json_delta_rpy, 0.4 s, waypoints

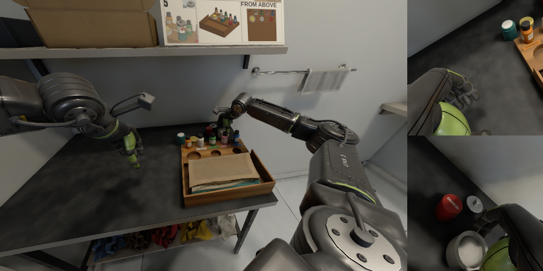R 544 -473 41, 0 0 -100, 96 -27 0, 53, tips 15 11 124, 24 79 125, 6 79 125, -10 40 58, -21 40 53. L 439 -46 160, -16 -6 -99, -96 25 14, 46, tips 15 -16 124, 21 -77 125, 4 -78 125, -13 -78 122, -28 -80 109. Base. Head -33 35. Camera 95 -51 443, 68 -45 -58, -55 -84 0

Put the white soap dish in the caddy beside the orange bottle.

{"right": {"position": {"x": -1.2, "y": 2.8, "z": 60.2}, "grip": 0.40, "thumb": {"thumb_x": 1.5, "thumb_y": 21.9, "thumb_z": -2.8}, "index": {"index_x": -1.2, "index_y": -11.5, "index_z": -1.7}, "middle": {"middle_x": -0.1, "middle_y": -10.3, "middle_z": -2.2}, "ring": {"ring_x": 0.1, "ring_y": 1.2, "ring_z": -1.3}, "little": {"little_x": 0.4, "little_y": 0.4, "little_z": -0.3}}, "left": {"position": {"x": -0.2, "y": -0.1, "z": 0.5}, "rotation": {"roll": 0.0, "pitch": -0.1, "yaw": 0.0}, "thumb": {"thumb_x": 0.1, "thumb_y": 0.3, "thumb_z": 0.1}, "index": {"index_x": -0.1, "index_y": -0.7, "index_z": -0.6}, "middle": {"middle_x": 0.0, "middle_y": -0.4, "middle_z": 0.1}, "ring": {"ring_x": -0.2, "ring_y": 0.4, "ring_z": 0.1}, "little": {"little_x": -0.2, "little_y": 0.6, "little_z": 0.2}}, "head": {"pan": 0.1, "tilt": 0.0}}
